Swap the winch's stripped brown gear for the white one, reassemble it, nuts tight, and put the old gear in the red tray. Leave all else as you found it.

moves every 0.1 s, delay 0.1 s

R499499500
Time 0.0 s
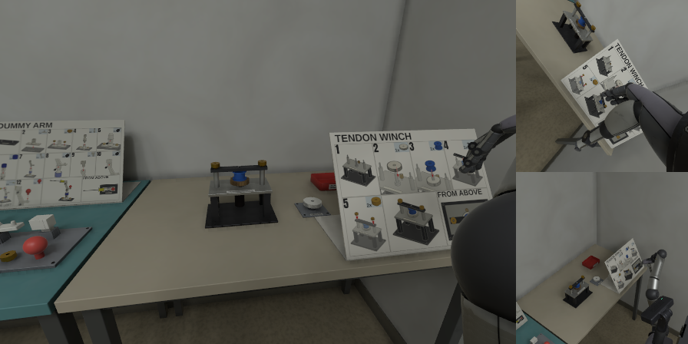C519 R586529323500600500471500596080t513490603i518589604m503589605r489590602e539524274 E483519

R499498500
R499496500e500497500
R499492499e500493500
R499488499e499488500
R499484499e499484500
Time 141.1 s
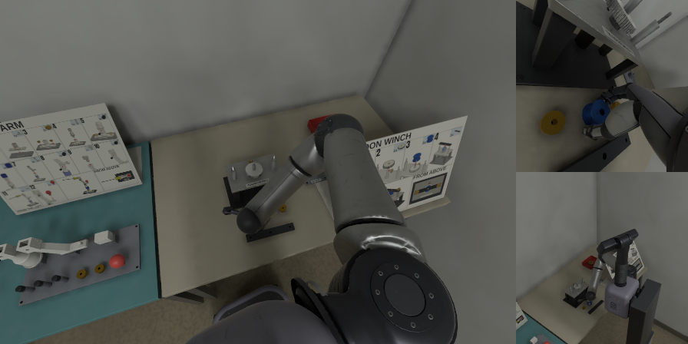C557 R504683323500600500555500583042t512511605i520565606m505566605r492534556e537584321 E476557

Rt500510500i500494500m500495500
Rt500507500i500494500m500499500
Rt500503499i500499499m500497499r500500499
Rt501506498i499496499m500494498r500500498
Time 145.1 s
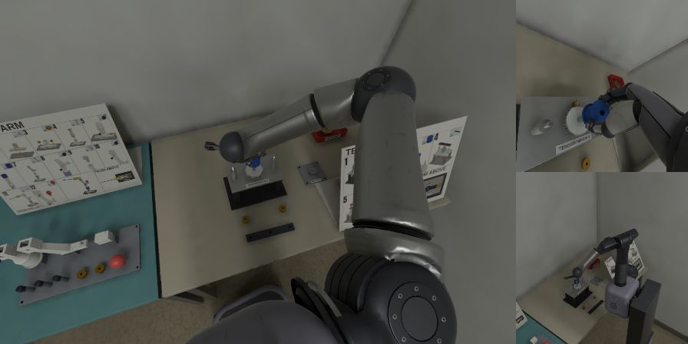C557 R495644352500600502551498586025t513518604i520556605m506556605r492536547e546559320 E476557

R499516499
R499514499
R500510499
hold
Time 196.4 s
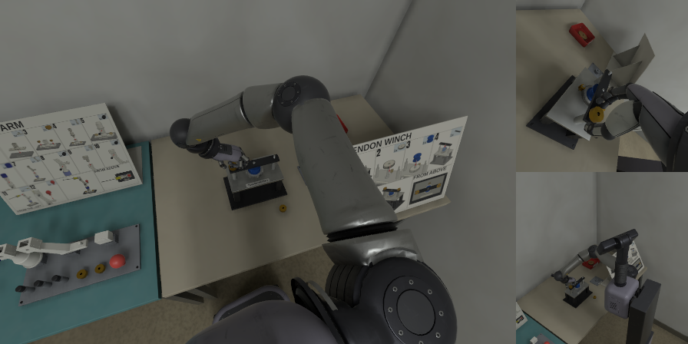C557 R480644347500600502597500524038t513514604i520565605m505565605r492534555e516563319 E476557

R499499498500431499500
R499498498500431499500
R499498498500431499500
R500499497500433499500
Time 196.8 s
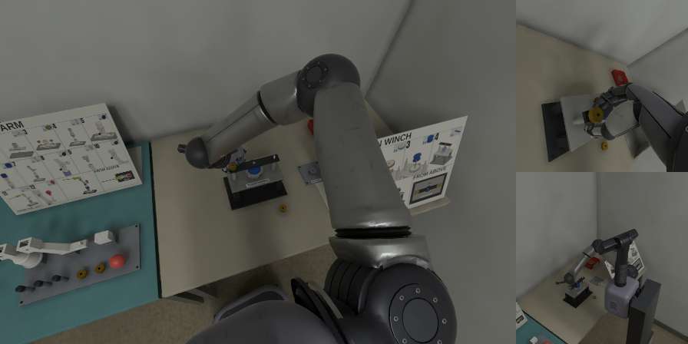C557 R479644347499600501553499585038t513514604i520565605m505565605r492534555e524554319 E476557

R500500497500445499500
R500500497499460499500
R499500498499477500500
R499499499499489500500
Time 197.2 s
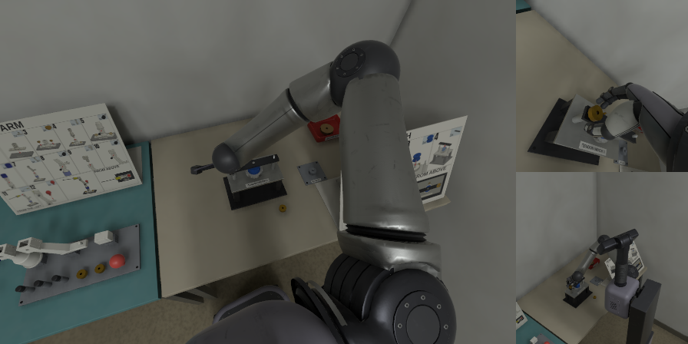C557 R479644346500600500497500600038t513514604i520565605m505565605r492534555e534549318 E476557

hold
hold
hold
R499500500500502500500t500504500i500496500m500497500
R499500500500503500500t500512500i500488500m500489500
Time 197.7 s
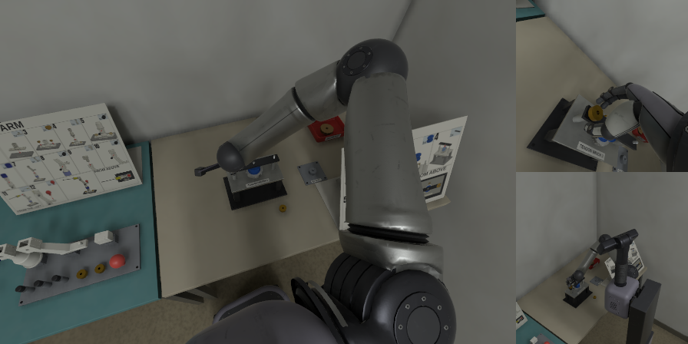C557 R479644346500600500490500600038t513514604i520565605m505565605r492534555e536548318 E476557

R499500499500505500500
R499500499500505500500t500505500i500495500m500495500
R499499499500507500500t500505499i500499499r500500499
R499499499500511500500t501514496i499495498m500497498r500500498
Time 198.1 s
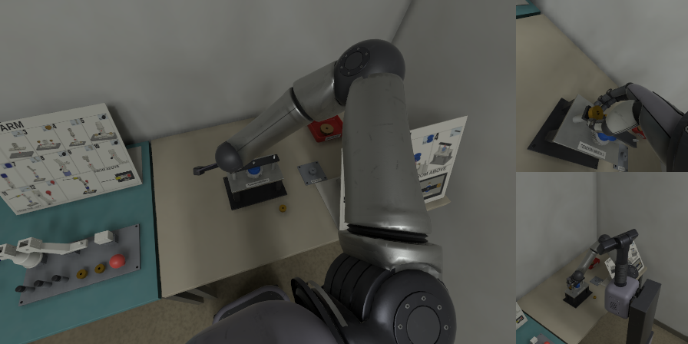C557 R479645347500600500495500600021t513522605i520555606m505556605r492534555e536549318 E476557

R499499500500528500500t503522492i499490496m499491496
R499499500500546500500t503522492i498490497r500500498
R500499500501561500500t503523491i498488496m499489496r500500498
R500499500501568499500m500490497r500500498
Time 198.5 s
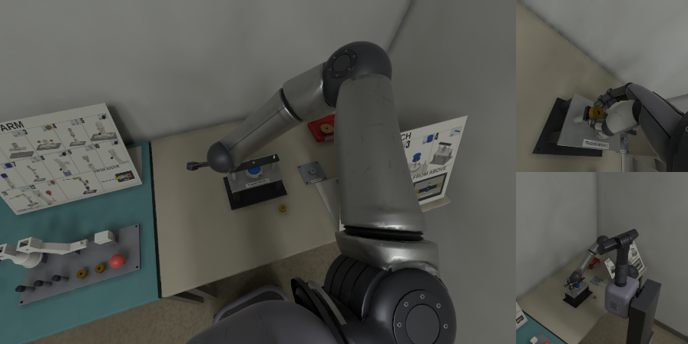C557 R479645347499600499519501598018t512524604i520554604m505555604r492534553e531550319 E476557

R500499500500571499500r500500498
R500499500500572499500i499489497r500500498
R500499499500572500500
R500499499500571500500t505523491r500500498
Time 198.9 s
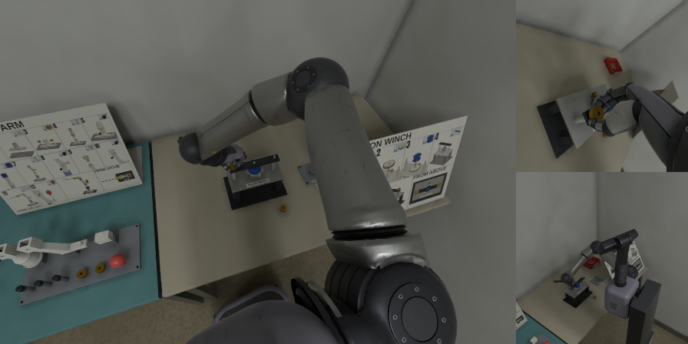C557 R479645347500600500582500558017t511524604i520553604m505554604r492534551e519556319 E476557

R500499499500571500500
R500499499500571500500
R500499499500572500500m500490496r500501498
R500499499500572500500
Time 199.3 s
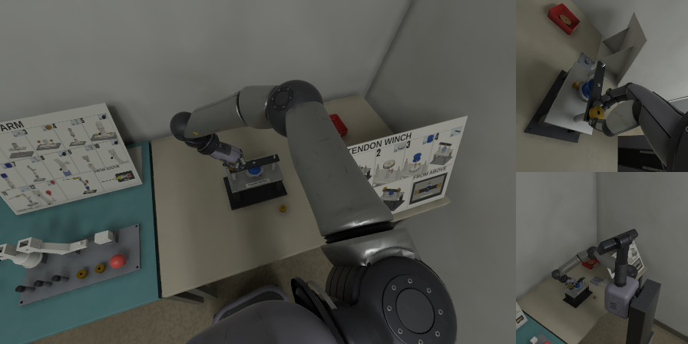C557 R479645346500600500599500483017t511525604i521554605m505555605r492534549e513565319 E476557

R501499499500571500500
R501499499500571500500
R501499499500570500500t505522492i497488496r500501499
R500499499499571500500
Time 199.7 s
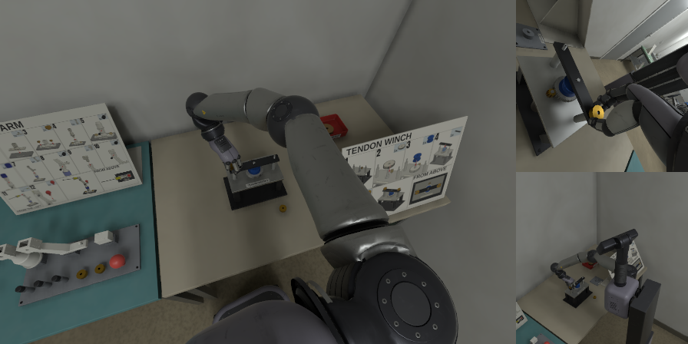C557 R479645346500600501557501418017t511525604i521554605m505554605r492535547e515572320 E476557

R500499499499571500500
R500499499500571500500
R500499499500571500500
R499499499500571501500t508522492
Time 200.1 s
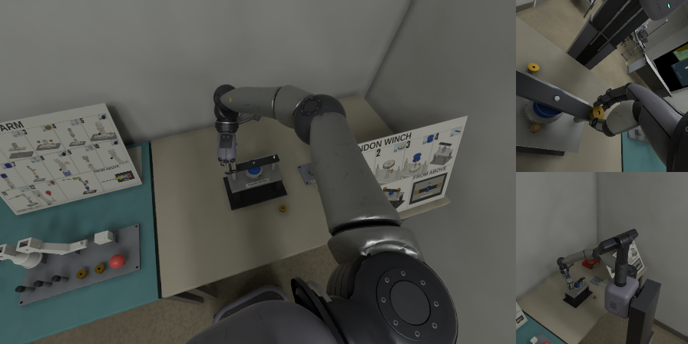C557 R479645346501600500482500402016t510525604i521554605m505555605r492536547e528573322 E476557

R499499499500572501500
R500498499500568501500t512521492
R500498498500550501500
Rt516520492i497486495
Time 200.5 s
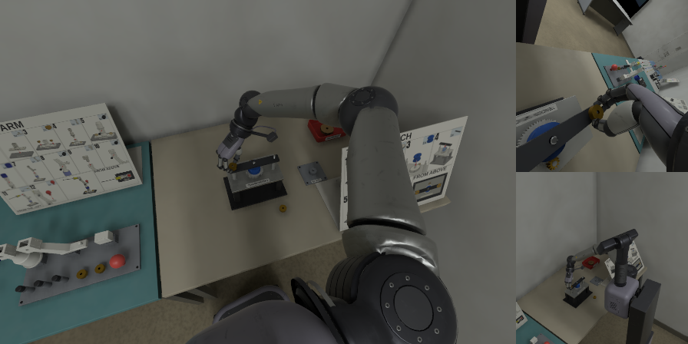C557 R479645347501600500418501443014t505527603i521554605m505553604r492536547e547568321 E476557

R500498498500512501500
hold
Rt516519492i497485494m500497498
hold
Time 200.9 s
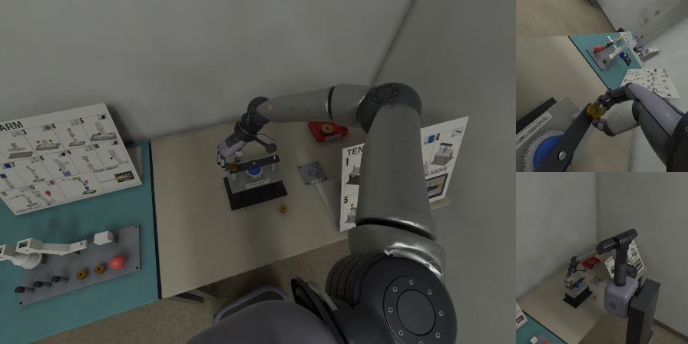C558 R479645347500600499406500465011t507529602i521554605m505550603r492536547e552565318 E476557

R502498494500498500500t509510497i498492497m500498499
R502498494500496499500t500501500i501500500m500499500
R502498495501495499500t500499500i501501500m500501500
R501499495501494499500t501497500i500502500m500502500
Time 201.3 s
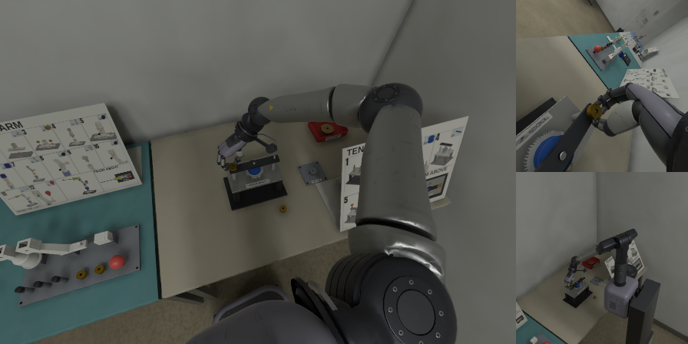C558 R479645346499600499406499465012t506528602i520555605m505551603r492536547e553566318 E476557

R501494496501493500500t502496500i500503500m500503500
R501485497500491500500t504491501i499508500m500508501r500499502
R502479496500478500500t507488501i499508500m500512501r500499504
R504478494501459499500t507490501i499505500m501512501r500500505
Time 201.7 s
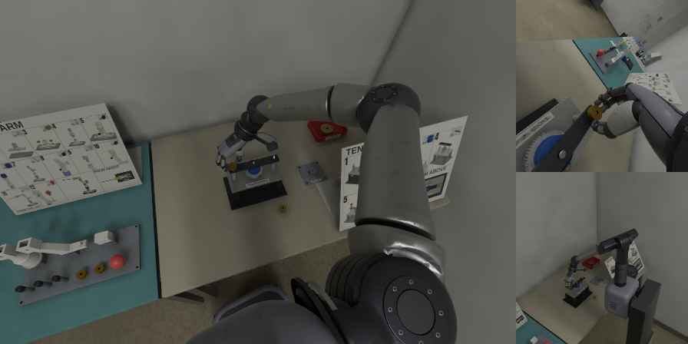C557 R479643346500600500409500459022t506522603i521559605m505556604r492536547e552566319 E476557

R507484490501441499500t504495501m501506501r500499505
R511490486500430500500m500501500r500499504
R515495482500426500500r500499504
R518498480499425500500
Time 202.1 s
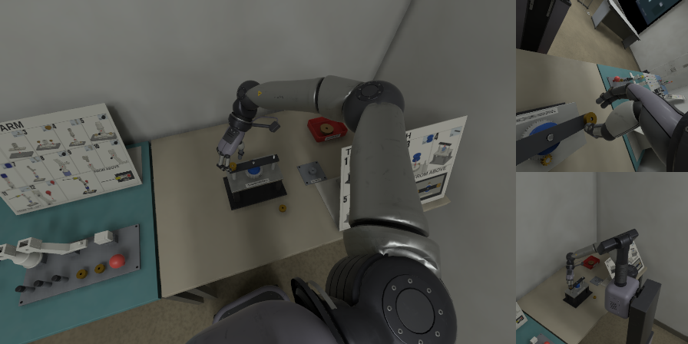C557 R481638344500600501442501418039t512513604i520564605m505566605r492534553e544566321 E476557

R520501480500424499500m500499500
R521505481500424499500
R522509483500424499500
R522513485500424499500
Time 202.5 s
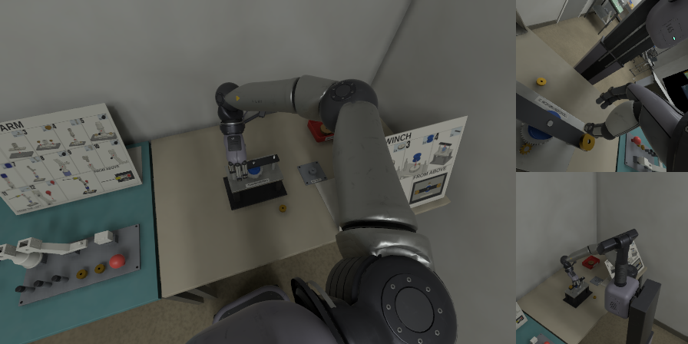C557 R487638338499600501521501402038t512514604i520564605m505565605r492534555e535566322 E476557

R523515486500424499500
R523517487500425499500
R523517487500425499500
R523517487500425499500
